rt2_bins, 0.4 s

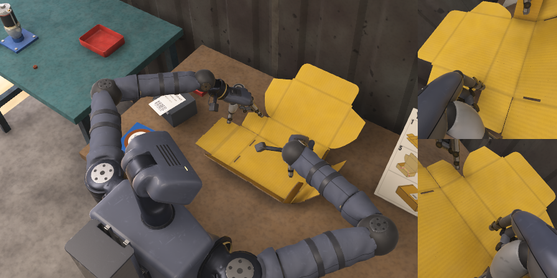R 549 -56 90, 7 4 -100, 91 40 8, 65, tips 15 -8 124, 15 101 125, 6 44 74, -10 40 66, -21 40 60. L 616 188 67, 7 -8 -99, -69 71 -10, 68, tips 15 10 124, 16 -104 124, 7 -43 74, -9 -40 66, -21 -39 59. Base. Camera -282 -552 1370, 44 46 -77, 64 -77 -9

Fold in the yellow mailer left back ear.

0 121 140 96 124 135 59 83 128 128 128 128 128 128 128 128 128 128 128 128 128 128 128 156 174 138 121 122 55 74 128 128 128 128 128 128 128 128 128 128 128 128 128 128 128 128 128 128
